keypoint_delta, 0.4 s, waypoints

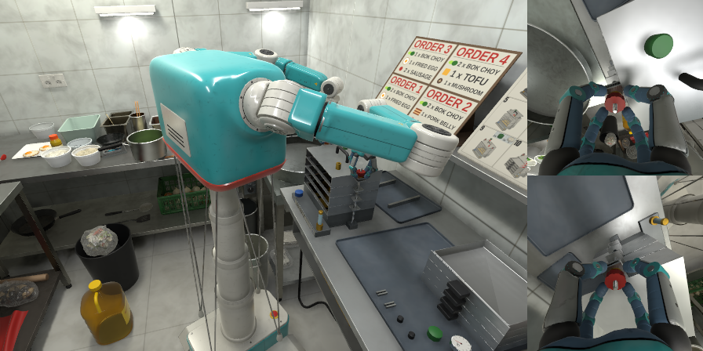R 314 509 851, 0 100 0, -54 0 84, 34, tips 0 -24 123, 23 0 123, 0 24 123, -23 0 122. L 248 507 1113, -1 100 0, 63 0 -78, 35, tips 0 25 122, 25 0 123, 0 -24 122, -24 0 122. Base. Camera 746, -1 52 86, 100 2 0

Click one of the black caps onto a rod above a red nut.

R500496500502500496498500504t500499500i502500500m500502501r497500500 L500496500502501496497501504t500502500i503500500m500497501r497500501 B500500500
